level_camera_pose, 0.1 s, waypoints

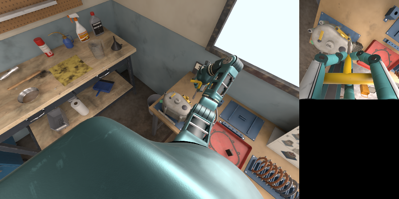R 299 599 443, 0 100 0, 71 0 -71, 7, tips 0 -14 150, 9 5 149, -10 6 149. Base. Camera 889, 0 86 52, 100 0 0
R575650361500600500571500429007t500500500i500500500m500500500 B500500500

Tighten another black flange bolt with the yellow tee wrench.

R575649361501600500571500429027t500529480i469482472m532481471
